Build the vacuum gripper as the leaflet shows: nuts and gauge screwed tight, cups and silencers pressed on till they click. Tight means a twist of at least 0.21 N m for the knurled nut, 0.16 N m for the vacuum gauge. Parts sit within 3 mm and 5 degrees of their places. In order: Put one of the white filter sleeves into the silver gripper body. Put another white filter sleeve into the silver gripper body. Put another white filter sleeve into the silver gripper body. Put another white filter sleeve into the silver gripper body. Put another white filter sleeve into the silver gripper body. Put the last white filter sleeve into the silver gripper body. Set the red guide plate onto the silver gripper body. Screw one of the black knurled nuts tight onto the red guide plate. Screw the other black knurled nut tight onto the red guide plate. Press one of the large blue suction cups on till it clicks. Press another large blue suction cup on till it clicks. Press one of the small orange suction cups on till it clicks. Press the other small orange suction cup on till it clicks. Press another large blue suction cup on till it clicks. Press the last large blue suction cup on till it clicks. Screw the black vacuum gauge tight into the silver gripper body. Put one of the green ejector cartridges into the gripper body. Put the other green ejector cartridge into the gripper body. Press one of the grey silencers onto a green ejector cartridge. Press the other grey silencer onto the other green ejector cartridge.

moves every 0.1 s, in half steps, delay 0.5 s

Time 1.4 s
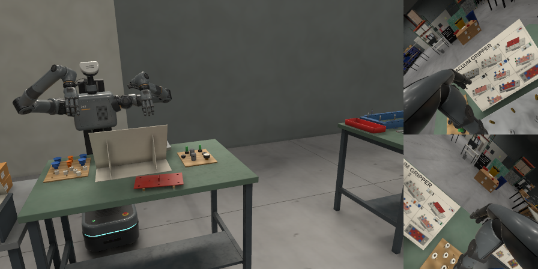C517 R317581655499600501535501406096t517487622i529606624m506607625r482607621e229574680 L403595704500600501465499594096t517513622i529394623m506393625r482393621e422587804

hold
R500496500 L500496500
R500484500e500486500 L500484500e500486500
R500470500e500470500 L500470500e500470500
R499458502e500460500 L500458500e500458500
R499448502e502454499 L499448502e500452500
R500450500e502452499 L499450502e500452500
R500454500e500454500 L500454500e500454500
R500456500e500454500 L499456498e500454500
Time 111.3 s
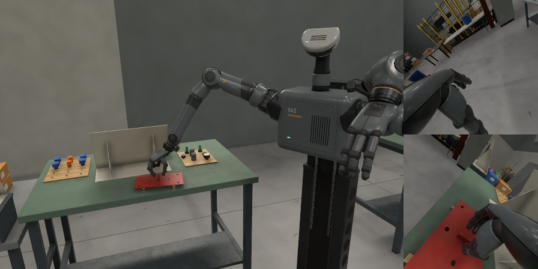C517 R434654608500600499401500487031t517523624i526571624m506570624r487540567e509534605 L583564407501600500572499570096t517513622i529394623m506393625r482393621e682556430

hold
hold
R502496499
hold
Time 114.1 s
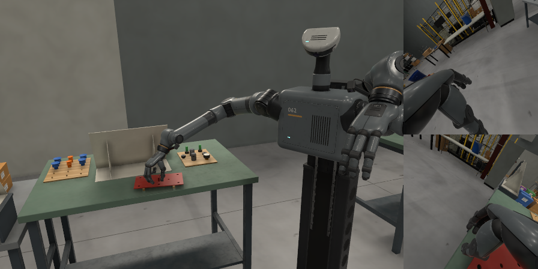C517 R436653580510598485411502454031t517523624i526571624m506570624r487540567e530577633 L583564407501600501572499570096t517513622i529394623m506393625r482393621e682556430

R506498557509522502500e526536488
R508500541506516500500e518524491
R505502526506510500500e511514495
R501500512e503506497
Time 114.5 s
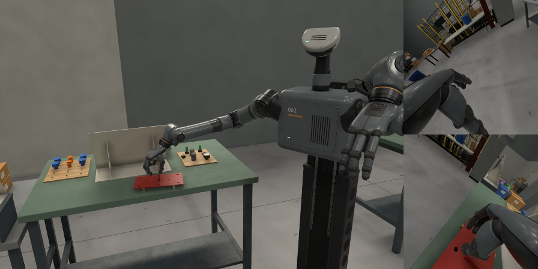C517 R433650598501600495403500474031t517523624i526571624m506570624r487540567e542596631 L583564407501600500572499570096t517513622i529394623m506393625r482393621e682556430

R501500502
hold
hold
hold
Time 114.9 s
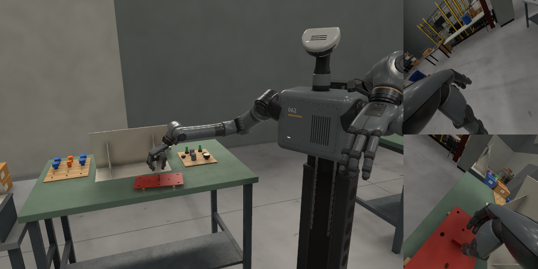C517 R434649608500600499401500487031t517523624i526571624m506570624r487540567e545601629 L583564407501600500572499570096t517513622i529394623m506393625r482393621e682556430

hold
R501518496
R500538492498498501500
R500548492
R498546492
R499540496
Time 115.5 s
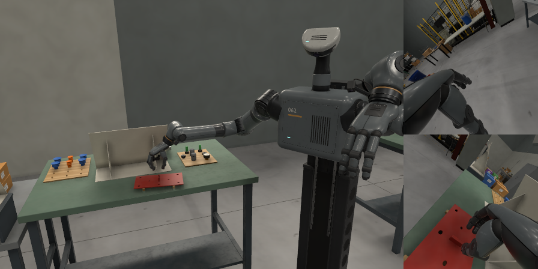C517 R434650609500600500401500487031t517523624i526571624m506570624r487540567e546602629 L583564407501600500572499570096t517513622i529394623m506393625r482393621e682556430

R501530498
R502516499
hold
R500500500
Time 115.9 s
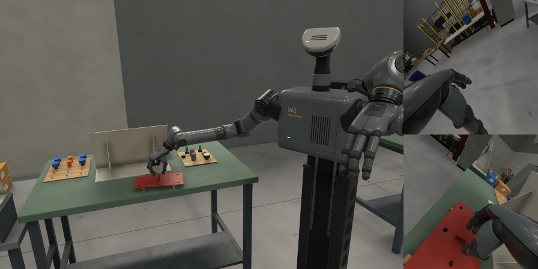C517 R434657607500600499401500486031t517523624i526571624m506570624r487540567e546605627 L583564407501600500572499570096t517513622i529394623m506393625r482393621e682556430

hold
hold
R500500500
hold
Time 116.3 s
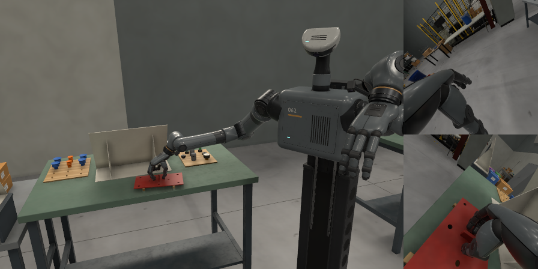C517 R434663607500600499401500486031t517523624i526571624m506570624r487540567e546607626 L583564407501600500572499570096t517513622i529394623m506393625r482393621e682556430

R499502502
hold
R500500500
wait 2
Rt500505500i500497500m500496500
hold
Rt500505500i500497500m500495500
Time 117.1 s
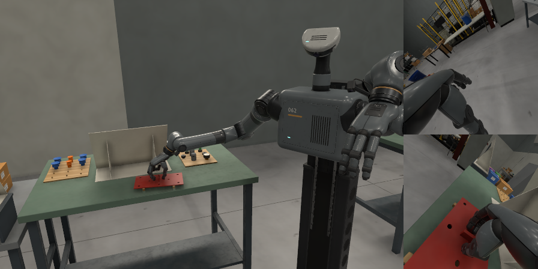C517 R434663607500600499401500486031t517523624i526571624m506570624r487540567e546607625 L583564407501600500572499570096t517513622i529394623m506393625r482393621e682556430

Rt500504500i500497500m500495500
Rt500504500i500497500m500495500
Rt500504500i500497500m500495500
Rt500504500i500497500m500495500
Rt500504500i500497500m500495500
Rt500504500i500497500m500495500
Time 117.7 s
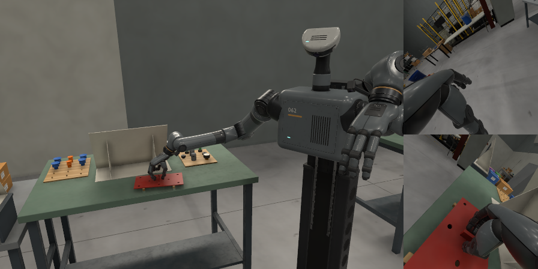C517 R434663607500600499401500486023t517528624i525568624m506566624r487540567e546607625 L583564407501600500572499570096t517513622i529394623m506393625r482393621e682556430

Rt500504500i500496500m500495500
Rt500505500m500499500
Rt500500499i500496501m500501500
Rt500500499i500496500
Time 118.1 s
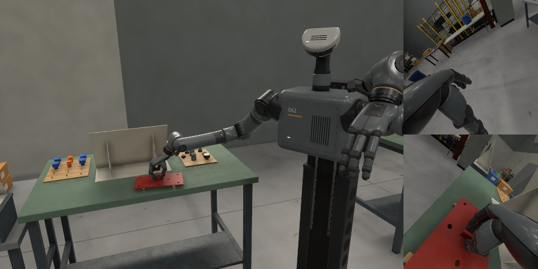C517 R434663607500600499401500486013t517532624i525564624m506560624r487540567e546607625 L583564407501600500572499570096t517513622i529394623m506393625r482393621e682556430

Ri500495500
Ri499494499
Rt500503499i500498499m500497498
Rt501513496i500494498m500493497r500500497
